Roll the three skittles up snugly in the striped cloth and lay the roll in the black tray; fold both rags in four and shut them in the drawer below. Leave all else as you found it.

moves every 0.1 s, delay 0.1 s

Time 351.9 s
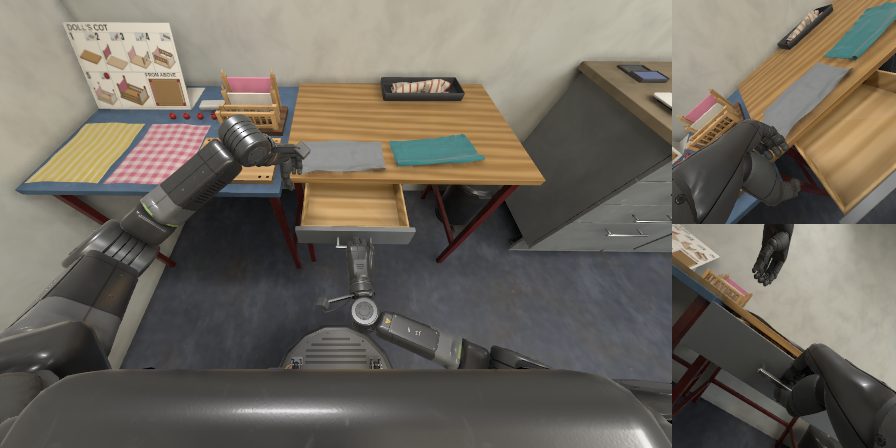C557 R510658328497570572499428570000t516539623i517555625m504553625r488555621l472555609e582625243 L469615361508600498479500402044t515483624i521424625m504424626r487423621l472422609e401590291 E500554

R501497491
R501497487t501524489i503480491r500495497l498497500
R501497484
R501497484
R501497485
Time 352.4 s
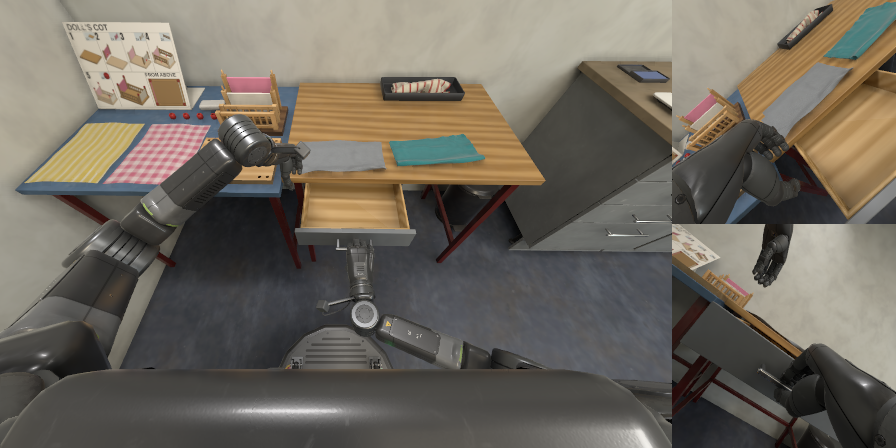C557 R510658326497570572499428570000t516539623i517555625m504553625r488555621l472555609e583626241 L469615361508600498479500402044t515483624i521424625m504424626r487423621l472422609e401590290 E500554

R501497485t500524489l498496499
R501497485
R501497486
R502497489
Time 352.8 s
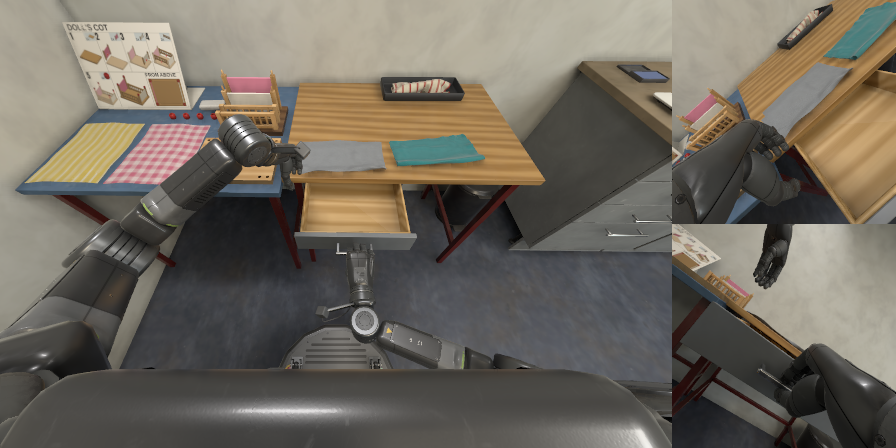C557 R510658322498570572499428570000t515539623i518554625m504553624r488555621l472554609e583626239 L469615361508600498479500402044t515483624i521424625m504424626r487423621l472422609e401590290 E500554

hold
hold
hold
R502497491e502499498
R502497487e503499496
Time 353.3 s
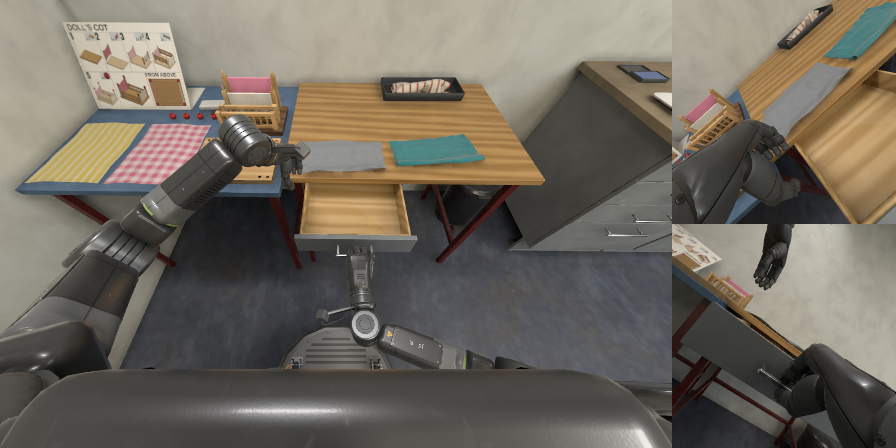C557 R510658321497570572499428570000t515539623i518554625m504553624r488555621l472554609e583626238 L469615361508600498479500402044t515483624i521424625m504424626r487423621l472422609e401590291 E500554

R502497485e503499494
R502497485e502500493
R502497485m500495498l498495499e502500493
R502497485
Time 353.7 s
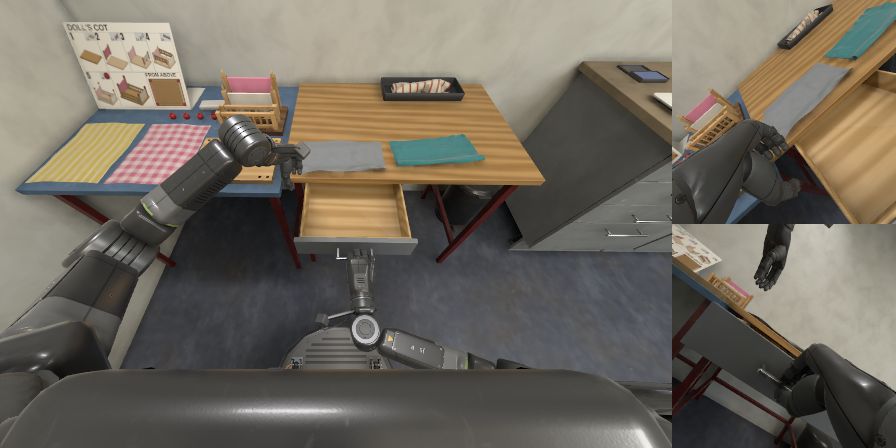C557 R510658318498570572499428570000t515539623i518554625m504553624r488555621l472554609e584625237 L469615361508600498479500402044t515483624i521424625m504424626r487423621l472422609e401590291 E500554

R502497485
R502497485
hold
hold
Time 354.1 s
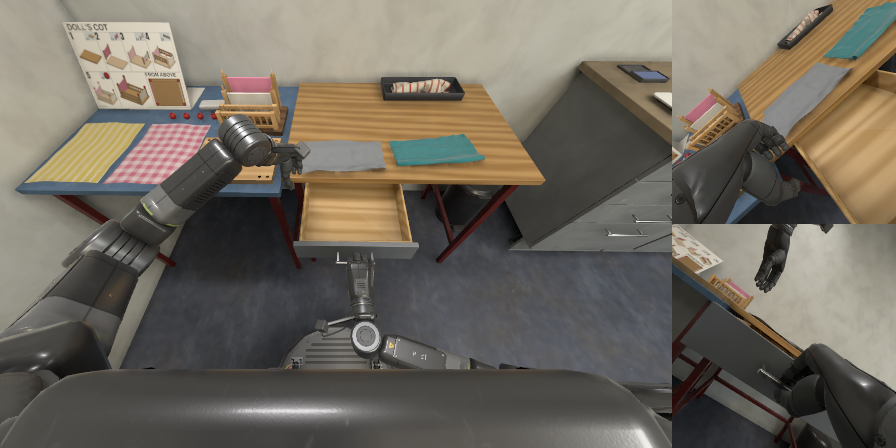C557 R510657315497570572499428570000t515539623i518554625m503553625r488555621l472554610e585625235 L469615361508600498479500402044t515483624i521424625m504424626r487423621l472422609e401590291 E500554

R502497494
Rt499524489m501496498l498495499
hold
Rt499513496i502489496m500498499r500498499l500498499 Lt500501500i500499500m500499499r500499500l500498500
R502496495t501500500i500499500m499500500r500500499l500500499
R502496496t500499500i499501500m500501500r500501500l500501500 Lm500499500
R501495497t500499499i499501499m500501499r500501500l500502500
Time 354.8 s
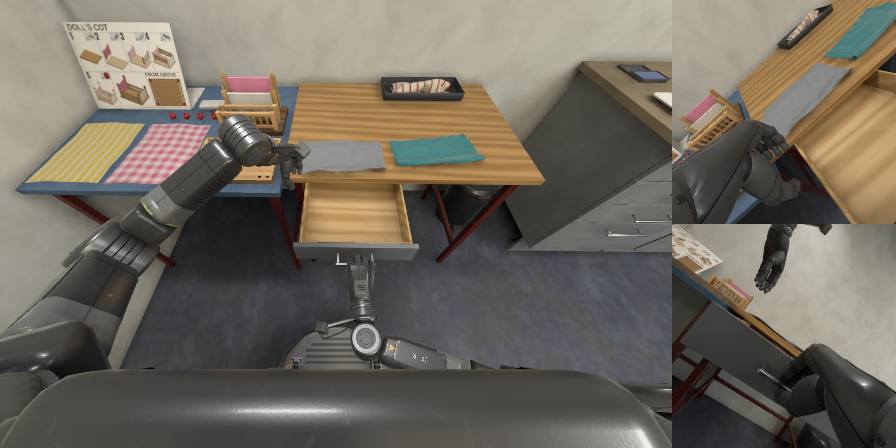C557 R510657314497570572499428570002t515538624i519555626m503554625r487556621l472554610e585625235 L469615361508600498479500402045t515483624i521423625m504423625r487422621l472420609e401590291 E500554

R501495498t499499499i499501499m500502499r500501500l499503500
R501495497t500499499i500501499m500502499r500502499l499503500
R501495496t500493500i501509500m500508500r500508500l499512500
R500495496t500486500i501516500m500513500r500514500l500516500
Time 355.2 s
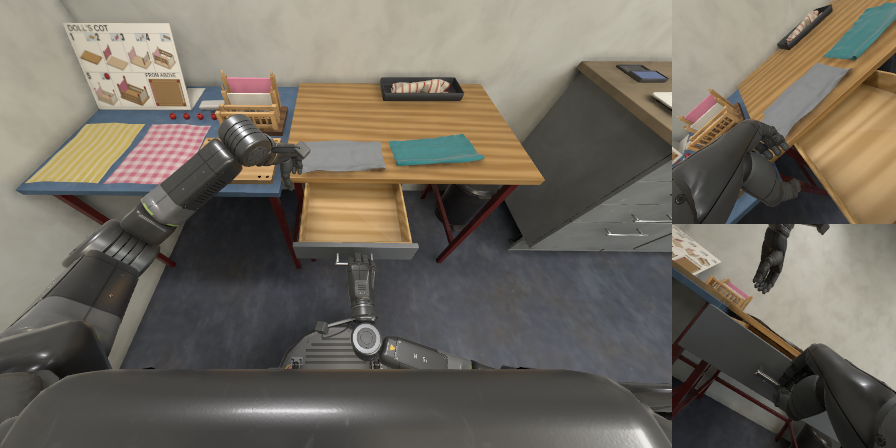C557 R510656314497570572500428570009t515533624i517558625m503557625r487559621l472557610e585625235 L469615362507600498479500402046t515483624i521423625m504423625r487422621l472420609e401590291 E500554

R500496497t500480500i503519499m501517499r501517500l499517500
R500497497t500487500i503512500m501515500r500511500l500513499
R501494496t500495500m501508500r500506500l501508499
R501489493
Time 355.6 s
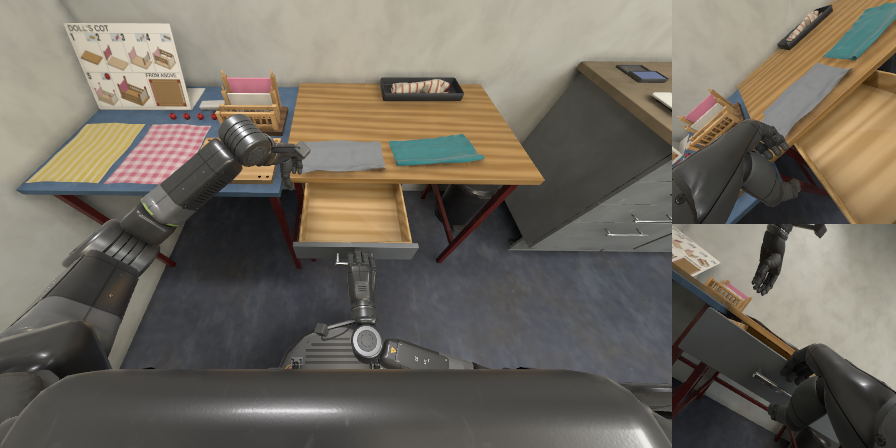C557 R510655313497570572500428570045t515516624i520577625m504575625r488576621l471576610e585625235 L469615362507600499479500402046t515483624i521423625m504423625r487422621l472420609e401590291 E500554

R502481491i500499500l501501500 L501499500500501500500
R503473491498498500500 L502499499500503500500
R508465496495495499500e520490503 L503499498500507500500
R513458505491491499500e530484513 L503500497500510500500
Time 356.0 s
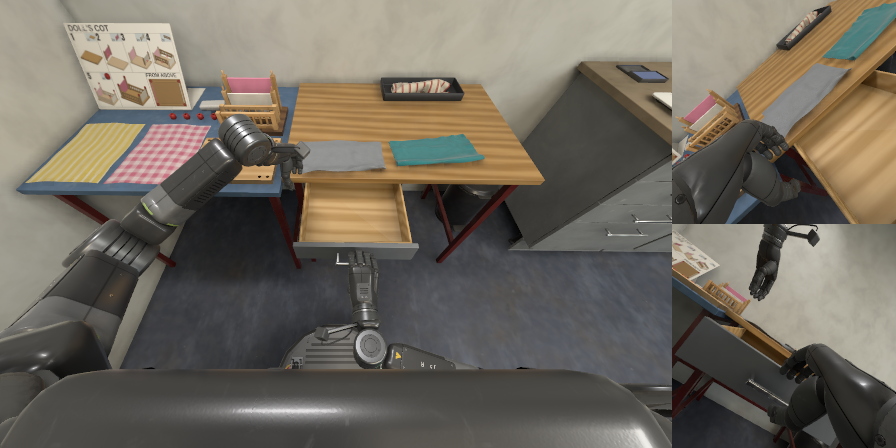C557 R511649310496570571500429570047t515516624i521577625m504577625r487578621l473580609e587624232 L469615362508600498477500403046t515483624i521423625m504423625r487422621l472420609e401590291 E500554

R518454513488489498500e536478524 L504500497500512500500
R520454519487487498500e537474532 L505500497500513500500
R520458523487487498500e537469538 L505500497500514500500
R517465525487487498500e534465541 L505500497500515500500
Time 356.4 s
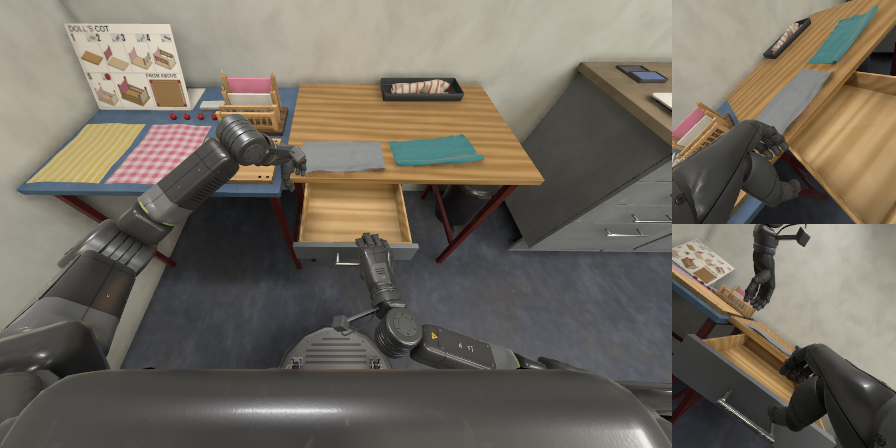C557 R516633313489580560488439579046t515516624i521577625m504577625r487578621l473580609e600617240 L471615360507600497463500407046t515483624i521423625m504423625r487422621l472420609e400589291 E500554

R513472525488486498500 L505500497501515500500
R509482525490485497500 L505500496501515499500
R506489525492484496500 L505500496500514499500
R504493525493484495500 L505500496500514500500
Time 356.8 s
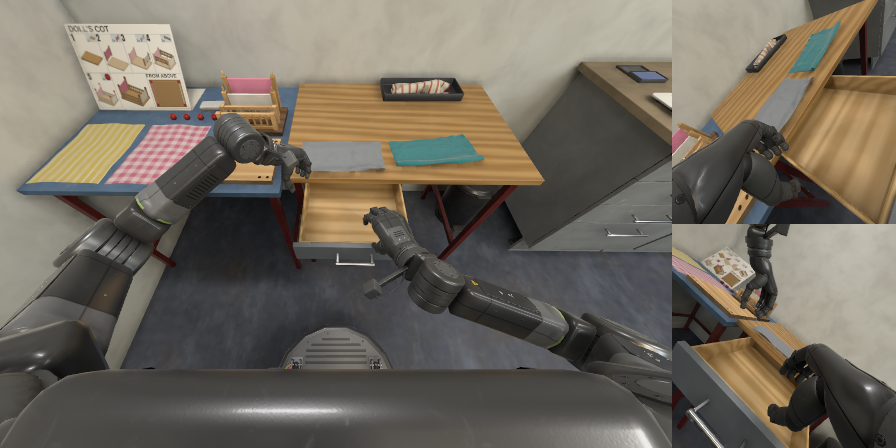C557 R521622322483588544471453583046t515516624i521577625m504577625r487578621l473580609e611603255 L473616359507600497446501416046t515483624i521423625m504423625r487422621l472420609e399589291 E500554

R504493525494484495500 L505499496500514500500
R503494526494483495500 L505500495500515500500
R503494527495483495500 L505499495500515499500
R502494528495483494500 L505500496500515500500
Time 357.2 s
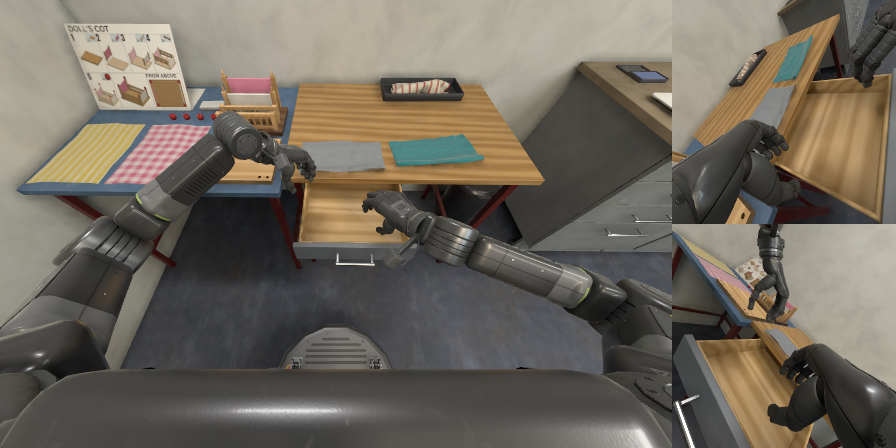C557 R523620332481593532450462578046t515516624i521577625m504577625r487578621l473580609e617591265 L475616358506600495431501428046t515483624i521423625m504423625r487422621l472420609e399588292 E500554

R501495528494483494500 L505499496500514500500
R500495529494483495500 L504499496500514500500
R500495531495483495500 L504500495500515499500
R499495531495483495500 L505500495500515500500
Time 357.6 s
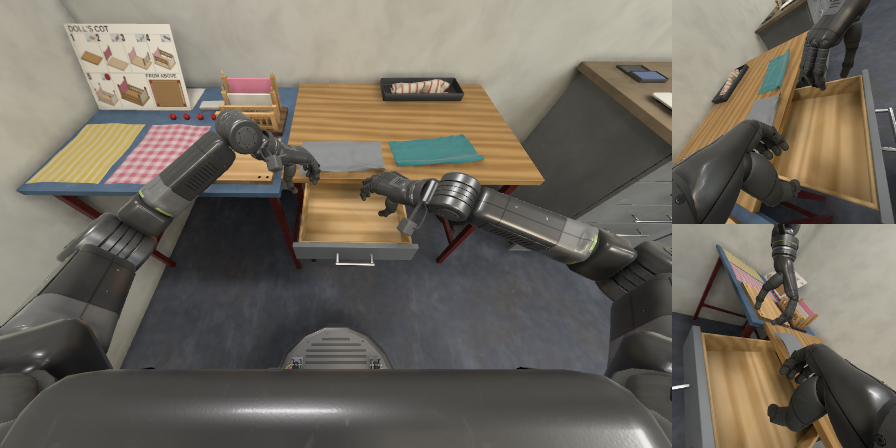C557 R524619343482596521431472567046t515516624i521577625m504577625r487578621l473580609e616579276 L477616356505600494418501443046t515483624i521423625m504423625r487422621l472420609e401587293 E500554

R497495531495483494500 L505499495500515500500
R496496532495483494500 L505499495500514500500
R494496534495483494500 L505500496501514499500
R493497535495483495500 L505500496501514499500
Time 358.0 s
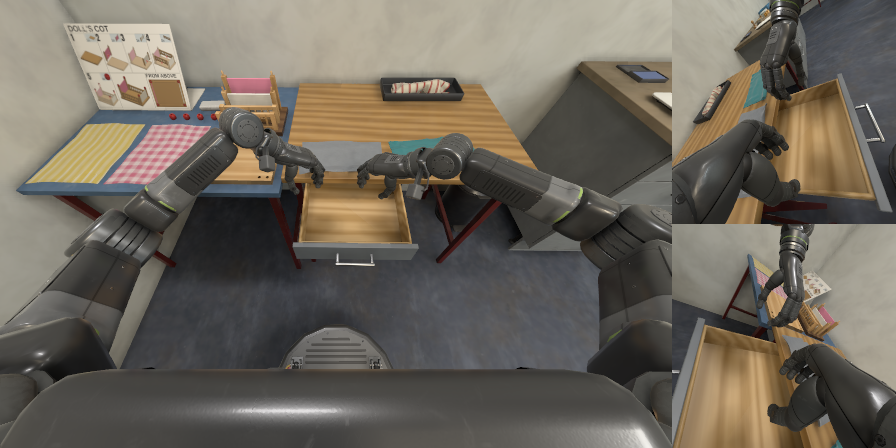C557 R523618355486598511416482552046t515516624i521577625m504577625r487578621l473580609e609573287 L478616355504600493408501460046t515483624i521423625m504423625r487422621l472420609e403587295 E500554

R491496536495483495500 L505499495500515500500
R490497537495483495500 L504499495500515500500
R489497536496484494500 L504500495500514500500
R490499532496486495500 L504500496500512500500
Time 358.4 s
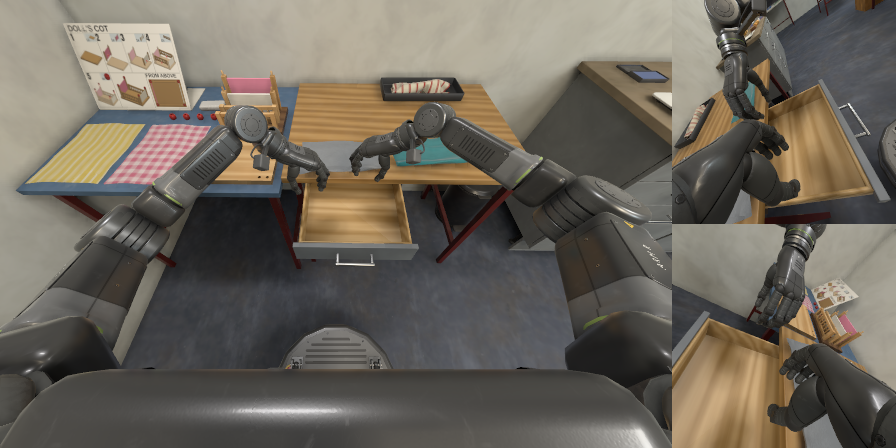C557 R520617369491600501406491532046t515516624i521577625m504577625r487578621l473580609e593572300 L480616353503600493402502479046t515483624i521423625m504423625r487422621l472420609e406586297 E500554

R491499526497489496500 L503499497500510500500
R493499519498492497500 L503498497500507500500
R497499510500495498500 L502499498500504500500
hold
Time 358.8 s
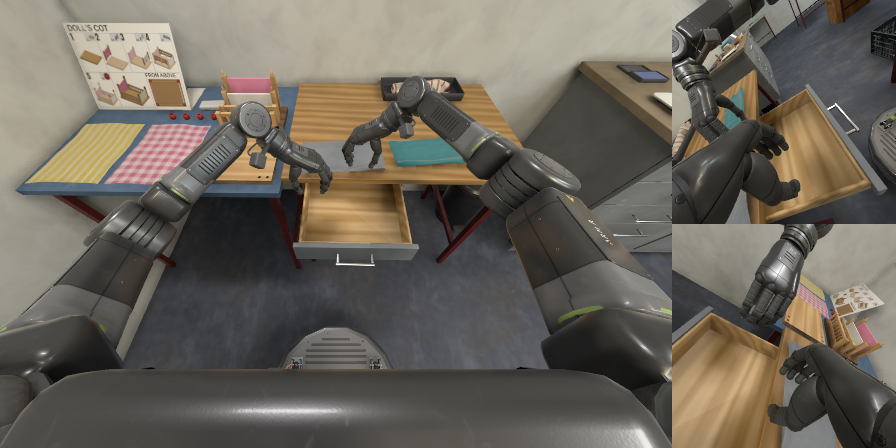C557 R517617379496600495401497517046t515516624i521577625m504577625r487578621l473580609e573567309 L482617352503600493400502493046t515483624i521423625m504423625r487422621l472420609e409586298 E500554

R501499500
hold
R500499499 L500499499
hold
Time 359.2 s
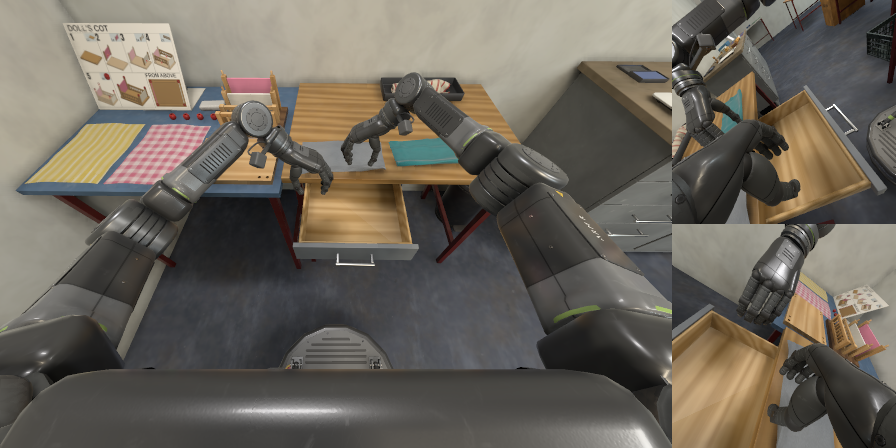C557 R517617380497600495401498515046t515516624i521577625m504577625r487578621l473580609e570567311 L482617352502600493400502494046t515483624i521423625m504423625r487422621l472420609e410585298 E500554

hold
hold
R500499498
hold
R500499498
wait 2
B503500500
B511499500
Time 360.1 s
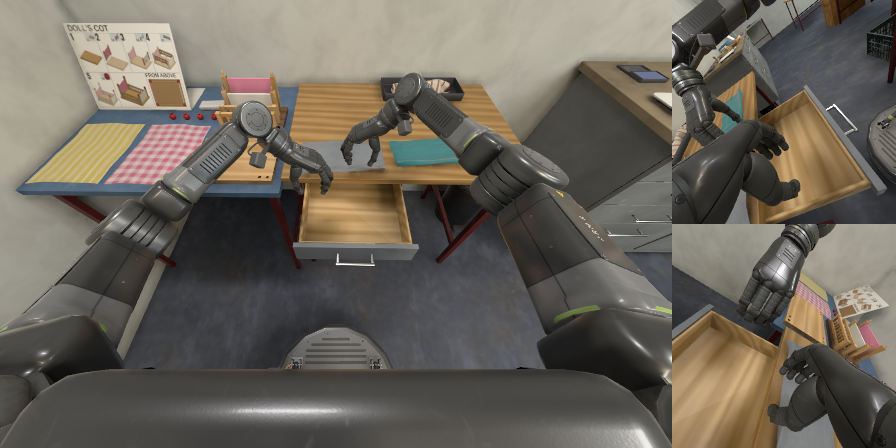C557 R517617380497600495401498515046t515516624i521577625m504577625r487578621l473580609e570567310 L482617352502600493400502494046t515483624i521423625m504423625r487422621l472420609e409585298 E500554

B524498500
B536497500
R500502504499500500500 B545497500
R500501503 B551497500
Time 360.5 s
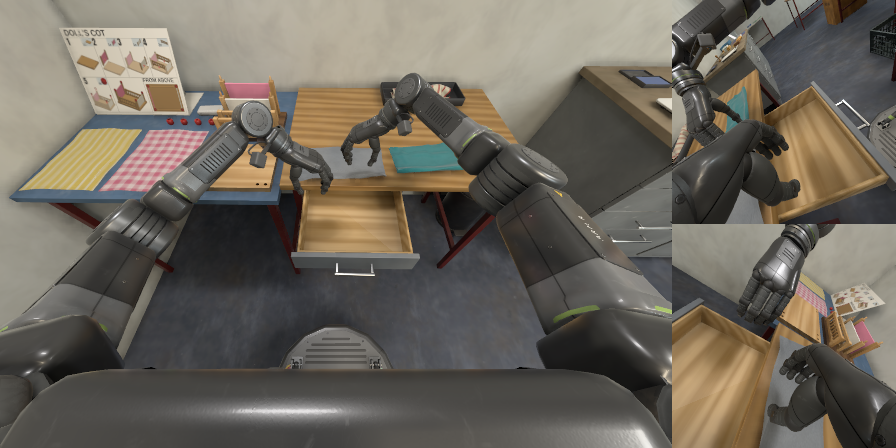C557 R517616381497600496401498515046t515516624i521577625m504577625r487578621l473580609e570567310 L482616353502600493400502494046t515483624i521423625m504423625r487422621l472420609e410586298 E500554

B552496500
B551496500
R501497496 B547497500
B539497499
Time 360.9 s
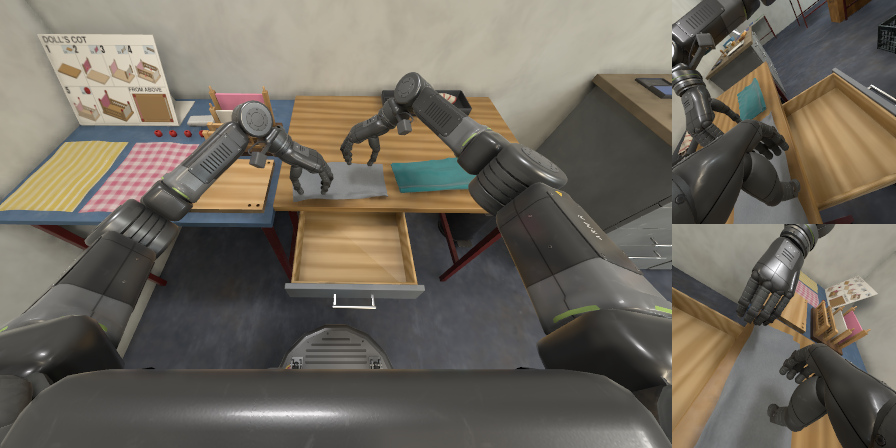C558 R516617380497600495401498515046t515516624i521577625m504577625r487578621l473580609e569566307 L482617352502600493400502494046t515483624i521423625m504423625r487422621l472420609e409585295 E500554

B528498499
B516499500
hold
hold
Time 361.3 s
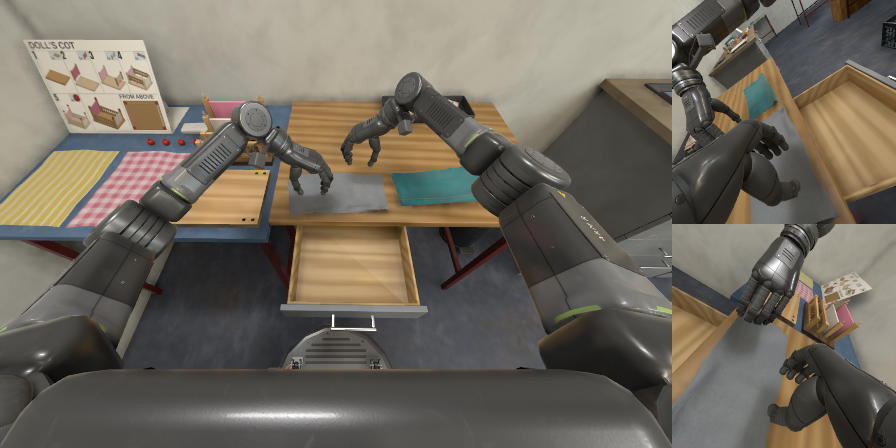C558 R516617379497600494401498515046t515516624i521577625m504577625r487578621l473580609e571566308 L482617351502600493400502494046t515483624i521423625m504423625r487422621l472420609e409585296 E500554

hold
hold
hold
hold
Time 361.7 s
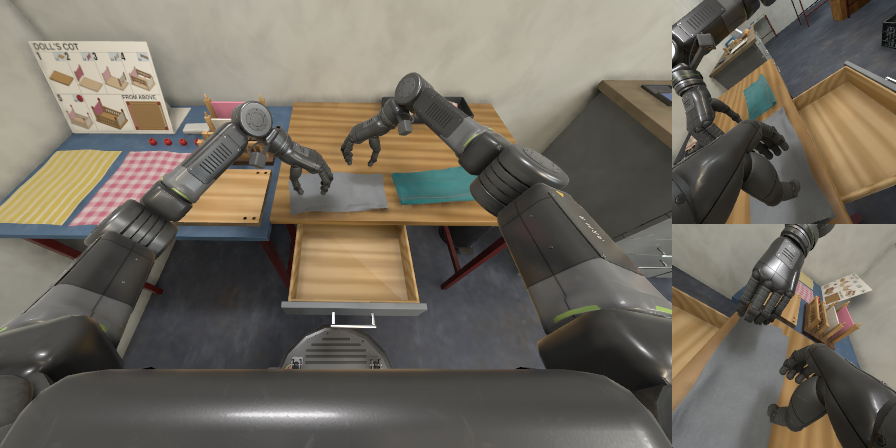C557 R517617380497600495401498515046t515516624i521577625m504577625r487578621l473580609e570567311 L482617352502600493400502494046t515483624i521423625m504423625r487422621l472420609e409586299 E500554

hold
hold
hold
hold
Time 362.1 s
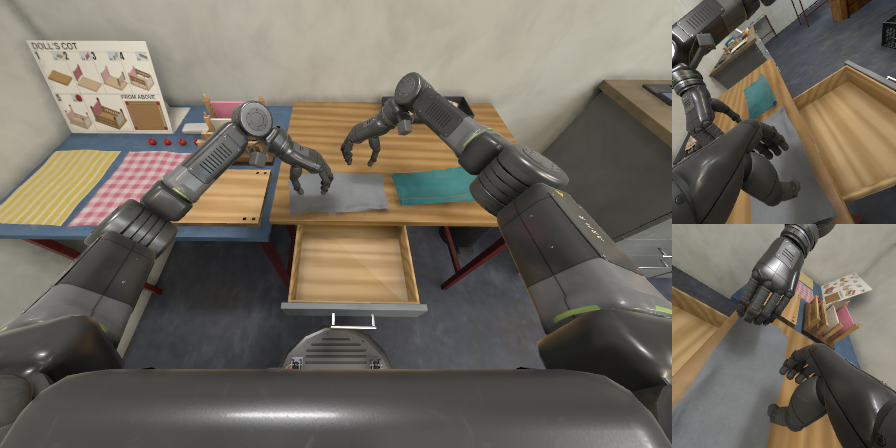C557 R517617380497600495401498515046t515516624i521577625m504577625r487578621l473580609e570567310 L482617352502600493400502494046t515483624i521423625m504423625r487422621l472420609e409585298 E500554

hold
R496500498 L505500499
R491500498500499500500 L510500499
R485502497500498500500 L516502500501500499500
R482504497500497499500 L519503500
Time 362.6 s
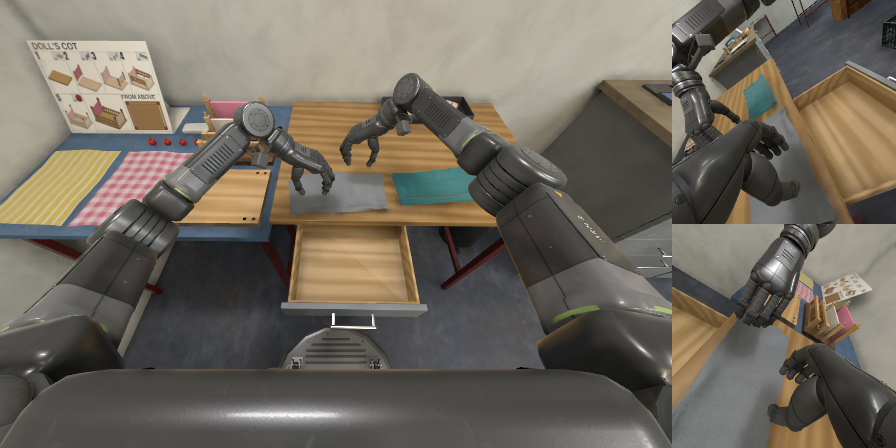C557 R515617380497600495401498514046t515516624i521577625m504577625r487578621l473580609e569567311 L484617352502600493400502494046t515483624i521423625m504423625r487422621l472420609e411586299 E500554

R480506496500497499500 L521506500501500499500
R480508496500497499500 L521508500
R482510496500497500500 L520509500501500499500
R484511497501497500500 L519510500
